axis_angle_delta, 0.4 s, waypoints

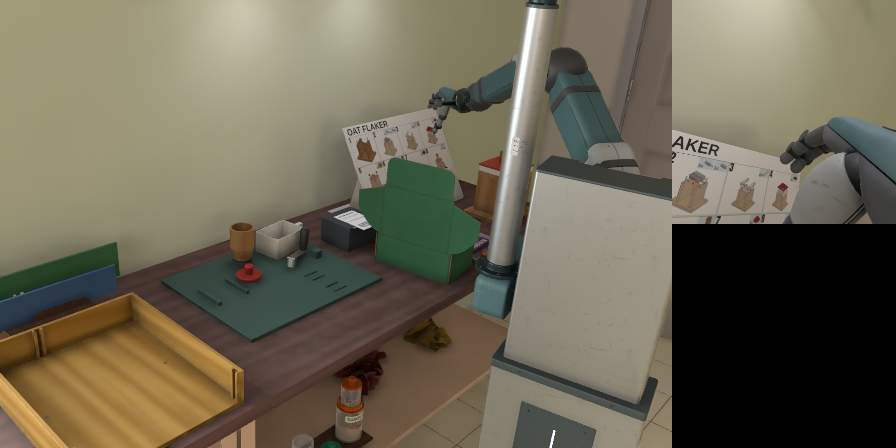R 577 613 1133, 25 51 -82, 71 48 52, 80, tips 15 -1 124, 21 94 125, 4 94 125. Base. Camera -1190 -148 1613, 78 48 -40, 54 -84 5

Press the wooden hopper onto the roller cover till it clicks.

position: -12.1 8.5 1.3; rotation: 0.47 0.32 0.82 10.5; gripper: 8.0; thumb: 0.0 0.0 0.0; index: 0.0 0.0 0.0; middle: 0.0 0.0 0.0
base: 0.0 0.0 0.0
